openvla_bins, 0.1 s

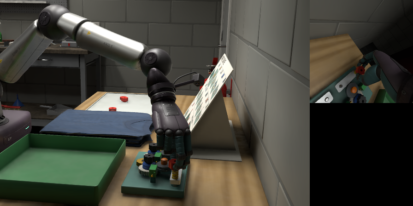R 50 132 853, -1 97 24, 31 23 -92, 21, tips 15 29 124, 25 64 125, 6 67 125, -10 43 56, -22 42 51. Base. Camera 412, 2 -97 -24

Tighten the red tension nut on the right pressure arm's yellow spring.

128 128 128 128 144 130 0 128 128 128 128 128 128 128 128 128 128 128 128 128 128 128 128 128 128
